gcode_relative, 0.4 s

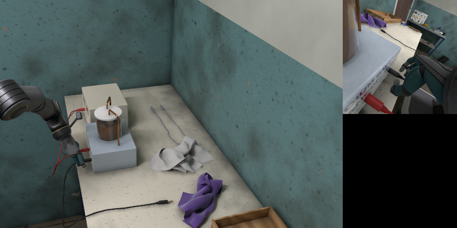R 467 258 27, 39 1 -92, 4 -100 0, 15, tips 13 21 90, 15 58 92, 6 37 59. Base. Camera 406 -818 836, 29 82 -50, 95 -31 4

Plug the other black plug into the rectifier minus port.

G91 G1 X-4.1 Y-0.7 Z17.4 A0.0 B0.0 C0.0 S14.2
M100 (index) -0.9 -0.2 0.1
M100 (middle) -1.0 -0.8 0.6
